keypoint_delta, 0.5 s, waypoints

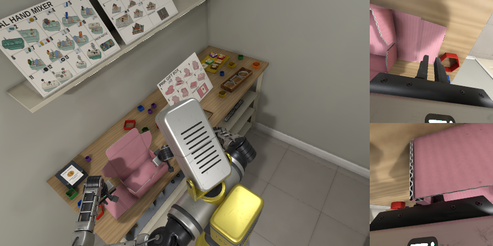R -271 1110 726, -42 82 38, -66 0 -75, 9. L -482 1042 459, -10 99 7, -66 -2 -75, 15. Base. Camera 1133, -7 74 67, 100 10 0

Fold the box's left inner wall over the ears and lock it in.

R502512499495498499501498506 L469557455517502475523503482 B500500500
